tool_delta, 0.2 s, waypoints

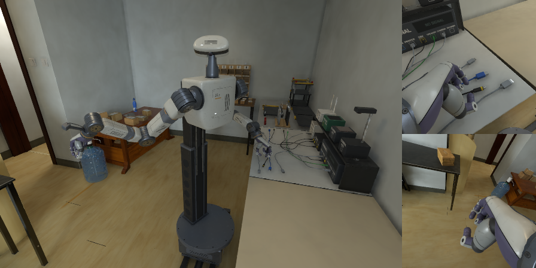R -608 477 851, -21 94 -26, -77 0 63, 11, tips 17 28 106, 17 66 108, 7 43 74, -10 40 66, -21 39 59. L 411 668 1181, -20 89 -42, -90 0 43, 11, tips 17 -29 106, 18 -66 108, 6 -44 74, -10 -40 66, -21 -39 59. Base. Camera 719, 0 39 92, 100 1 0

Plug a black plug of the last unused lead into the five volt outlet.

R500500500500500500501t500500500i500500500m500500500r500500500l500500500 L504505515497501505501t500501500m500500500r500500500l500500500
